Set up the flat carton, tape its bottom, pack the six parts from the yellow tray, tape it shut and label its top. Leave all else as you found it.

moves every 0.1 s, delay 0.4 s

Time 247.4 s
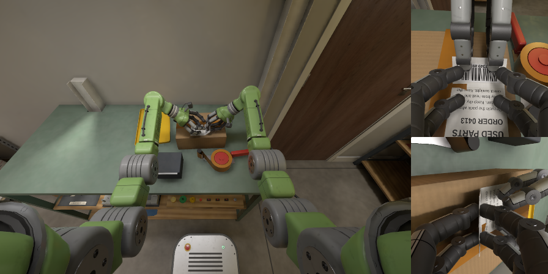C552 R508649384433574497426433497000t519495646i518506646m482506646r482494646e552611308 L497648383577564502504499400035t518525647i518474647m482475646r482525646e452611304 E500552

hold
R500499499t500507497i500491496m500491496r500508496 Lm500498501
Rt500502499i500497499m500497499r500503499 Lr500499501
Rt500499500i500501500m500501500r500499500
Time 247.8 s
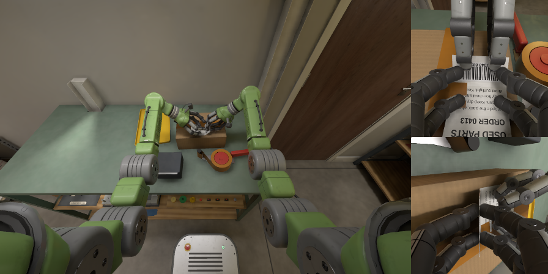C552 R509649384433574498426433497000t519495646i518506646m482505646r482494646e552611309 L498648384577564503504500400035t518525647i518474647m482475646r482526646e452612305 E500552

Rt500499500r500499500
Rt500498500i500502500m500502500r500498500
Rt500498500i500503500m500503500r500498500 Lm500497501r500499501
Rt500494500i500506500m500506500r500494500
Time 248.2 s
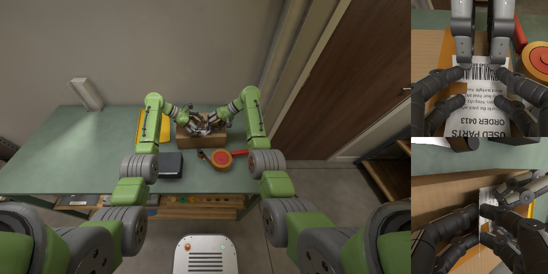C552 R508649384433574498426433497000t519494646i518507646m482506646r482493646e551611309 L497648384577564503504500400035t518525647i518474647m482475646r482526646e452612305 E500552

Rt500487499i500511500m500511500r500486500
Rt500480499i500515500m500515500r500479500
Rt500482498i500513500r500480499
Rt500485499i500515501m500512501r500483500
